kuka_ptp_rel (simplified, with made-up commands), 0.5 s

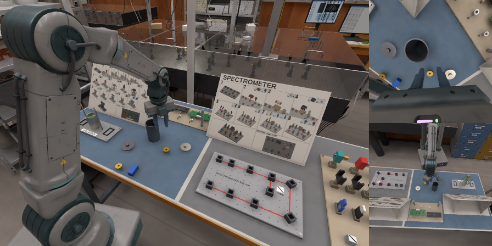R joints 19 16 4 111 -1 52 -51, 488 -114 110, 0 0 -100, 61 -79 0, 32. Torso joints 494. Base. Camera -78 -333 595, 77 16 -62, 19 -98 -1

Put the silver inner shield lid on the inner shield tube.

PTP_REL {A1 8.20, A2 6.95, A3 -2.50, A4 -1.63, A5 0.60, A6 -5.38, A7 -10.97}
